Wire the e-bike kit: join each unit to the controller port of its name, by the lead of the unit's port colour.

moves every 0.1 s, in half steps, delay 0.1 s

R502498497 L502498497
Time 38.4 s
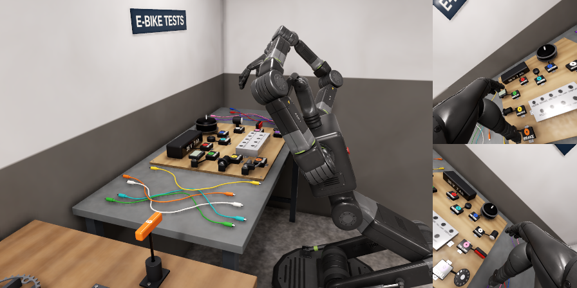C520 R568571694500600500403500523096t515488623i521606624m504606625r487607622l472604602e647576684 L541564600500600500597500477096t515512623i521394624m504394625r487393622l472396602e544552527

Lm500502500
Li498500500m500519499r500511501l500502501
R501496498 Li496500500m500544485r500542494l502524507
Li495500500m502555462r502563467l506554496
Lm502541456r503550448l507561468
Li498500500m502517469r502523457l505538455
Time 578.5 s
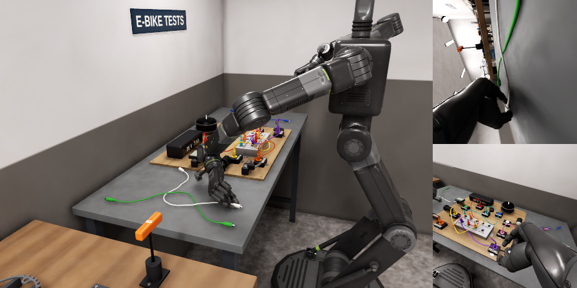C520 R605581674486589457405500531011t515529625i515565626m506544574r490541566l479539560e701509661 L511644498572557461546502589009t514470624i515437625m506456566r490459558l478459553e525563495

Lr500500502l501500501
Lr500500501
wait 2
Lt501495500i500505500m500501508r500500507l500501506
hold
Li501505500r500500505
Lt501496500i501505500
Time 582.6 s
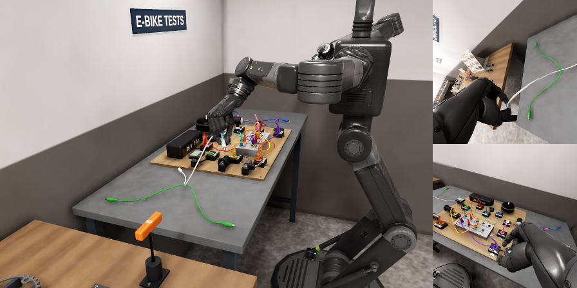C520 R605581673486589457405500531011t515529625i515565626m506544574r490541566l479539560e701509661 L503579489505599485595500530000t514464624i519443625m507455563r490457556l478458551e565533433

L477414476539538506500t505487496i499513495
L477416476538538503500t505489497i500511496
L476418475538538503500t504490497i501510497
L473418475538538501500t502492498i501507498e517518496
L469418478539538499500t501492498
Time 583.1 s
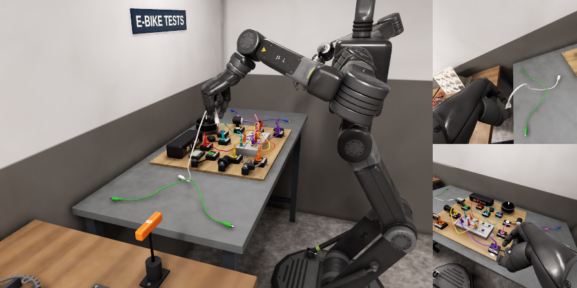C520 R605581673486589457405500531011t515529625i515565626m506544574r490541566l479539560e701509661 L498558484501599516600499499001t517465624i516442626m507455563r490457556l478458551e578540429

L464414486539538494500t500492498i501509497
L458414499540536493500
L450414518539534492500
L445414534537528491500
L450412541534518488500
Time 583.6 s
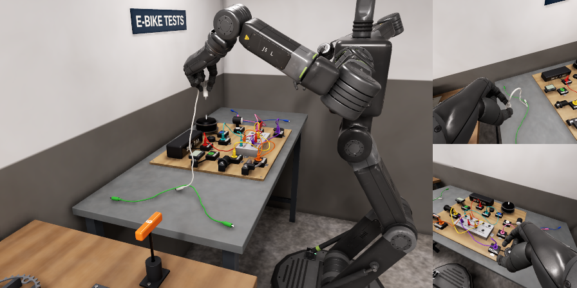C520 R605581673486589457405500531011t515529625i515565626m506544574r490541566l479539560e701509661 L489537484515588545595500469001t517465624i516442626m507455563r490457556l478458551e566531433

L459412542529508488500t500492497i502510496
L469412544525502490500t499493498i501509497
L477412550524500492500
L486416558519498493500t499492498e473458528
L497422564513498494500t500490497i502510497
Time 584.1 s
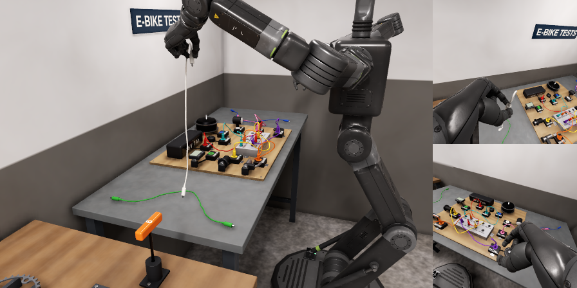C520 R605581673486589457405500531011t515529625i515565626m506544574r490541566l479539560e701509661 L481516496525574563593500463002t516465624i516442625m507455563r490457556l478458551e555520441

L506426568t500488496i502512496
L516432567503500499500t501486495i503514495
L523438565t500492498i501509497
L529446559t500493498
L534454555
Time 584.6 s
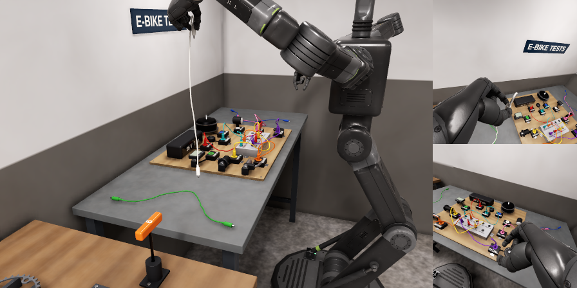C520 R605581673486589457405500531011t515529625i515565626m506544574r490541566l479539560e701509661 L484499511526571566593500463001t515465624i516442626m507455563r490457556l478458551e551512446

L535462549
L535470542
L531478537e507486500
L519486522
hold
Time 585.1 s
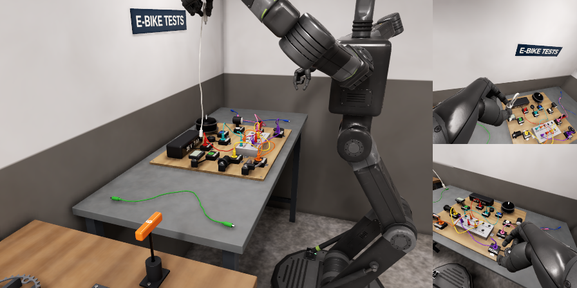C520 R605581673486589457405500531011t515529625i515565626m506544574r490541566l479539560e701509661 L493491522526571566593500463001t515465624i516442626m507455563r490457556l478458551e552509447

hold
hold
hold
hold
hold
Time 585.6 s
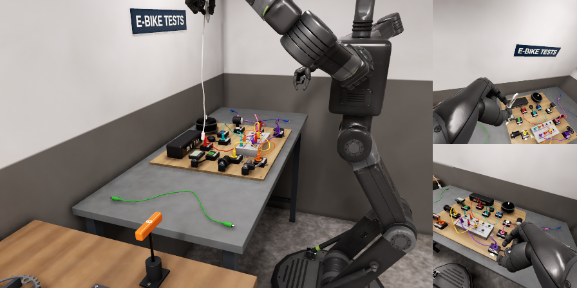C520 R605581673486589457405500531011t515529625i515565626m506544574r490541566l479539560e701509661 L493491522526571566593500463001t515465624i516442626m507455563r490457556l478458551e552509447

hold
hold
L496500502
hold
hold
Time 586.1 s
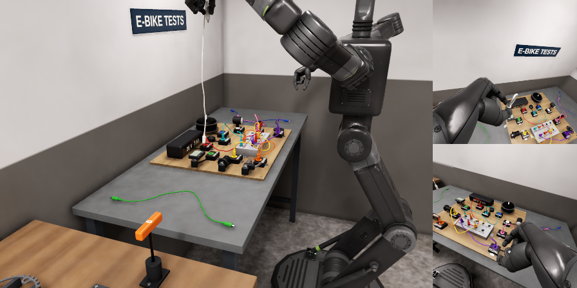C520 R605581673486589457405500531011t515529625i515565626m506544574r490541566l479539560e701509661 L493491522526571566593500463001t515465624i516442626m507455563r490457556l478458551e552509447

hold
hold
hold
hold
hold
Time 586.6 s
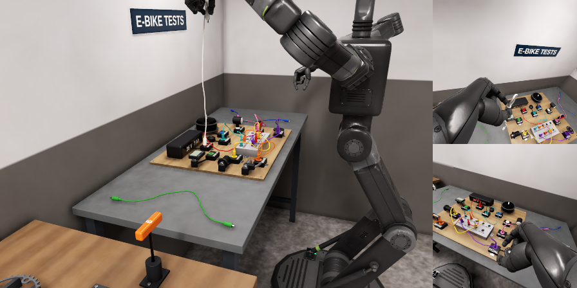C520 R605581673486589457405500531011t515529625i515565626m506544574r490541566l479539560e701509661 L493491522526571566593500463001t515465624i516442626m507455563r490457556l478458551e552509447

hold
hold
hold
hold
hold
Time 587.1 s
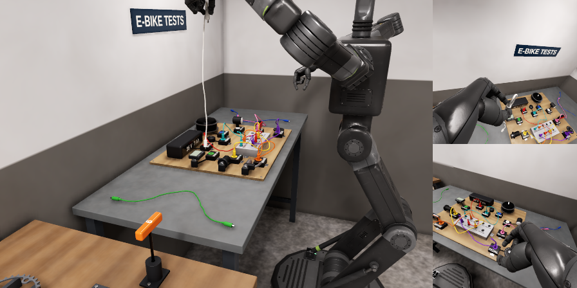C520 R605581673486589457405500531011t515529625i515565626m506544574r490541566l479539560e701509661 L493491522526571566593500463001t515465624i516442626m507455563r490457556l478458551e552509447

hold
hold
hold
hold
hold
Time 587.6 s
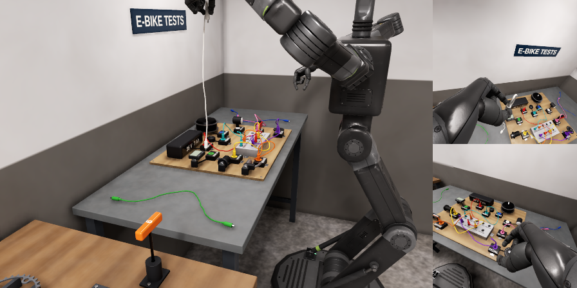C520 R605581673486589457405500531011t515529625i515565626m506544574r490541566l479539560e701509661 L493491522526571566593500463001t515465624i516442626m507455563r490457556l478458551e552509447

hold
hold
hold
hold
hold
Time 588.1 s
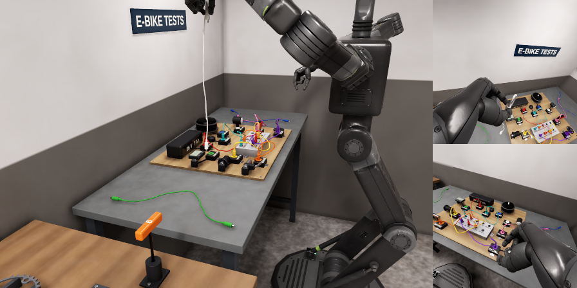C520 R605581673486589457405500531011t515529625i515565626m506544574r490541566l479539560e701509661 L493491522526571566593500463001t515465624i516442626m507455563r490457556l478458551e552509447

hold
hold
hold
hold
hold
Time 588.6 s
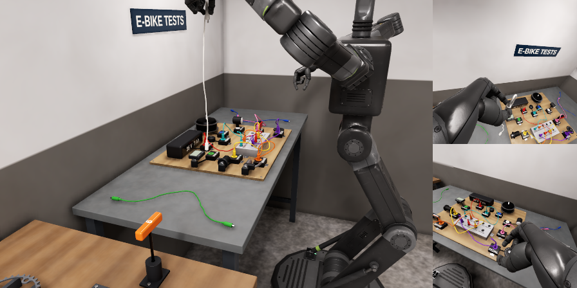C520 R605581673486589457405500531011t515529625i515565626m506544574r490541566l479539560e701509661 L493491522526571566593500463001t515465624i516442626m507455563r490457556l478458551e552509447

hold
hold
hold
hold
hold
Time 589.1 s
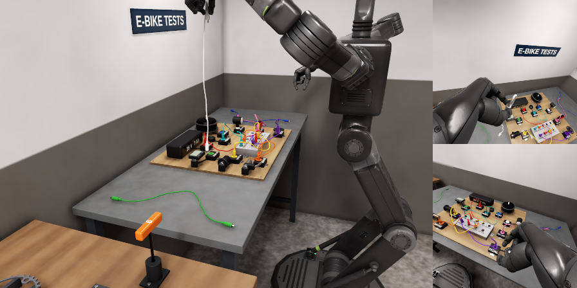C520 R605581673486589457405500531011t515529625i515565626m506544574r490541566l479539560e701509661 L493491522526571566593500463001t515465624i516442626m507455563r490457556l478458551e552509447

hold
Lt499492497
hold
hold
hold
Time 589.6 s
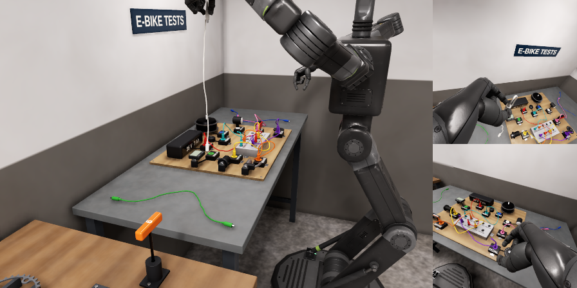C520 R605581673486589457405500531011t515529625i515565626m506544574r490541566l479539560e701509661 L493491522526571566593500463001t514465624i516442626m507455563r490457556l478458551e552509447

hold
hold
Lt502492498
hold
hold
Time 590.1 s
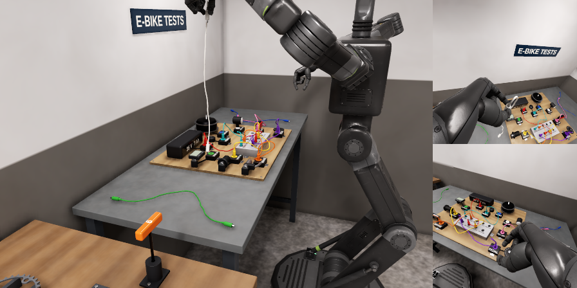C520 R605581673486589457405500531011t515529625i515565626m506544574r490541566l479539560e701509661 L493491522526571566593500463001t514465624i516442626m507455563r490457556l478458551e552509447

hold
hold
hold
hold
hold
hold
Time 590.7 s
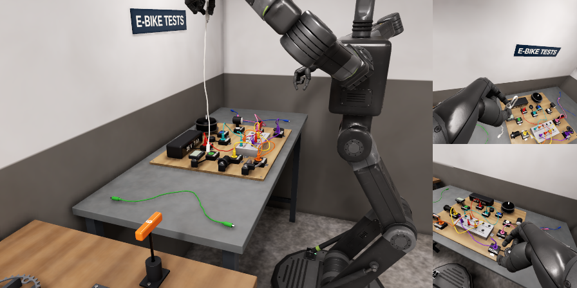C520 R605581673486589457405500531011t515529625i515565626m506544574r490541566l479539560e701509661 L493491522526571566593500463001t514465624i516442626m507455563r490457556l478458551e552509447

B501498500
B506490500
B512479500
B518468501
B524459501
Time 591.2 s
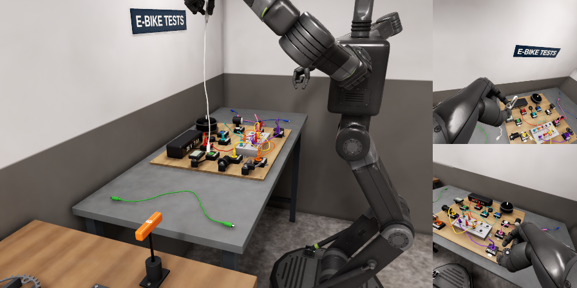C520 R604580680486589457405500531011t515529625i515565626m506544574r490541566l479539560e699509670 L492491529526570566593500464001t514465624i516442626m507455563r490457556l478458551e550508456

B529451501
B532445501
B533442501
B534442501
B533444501
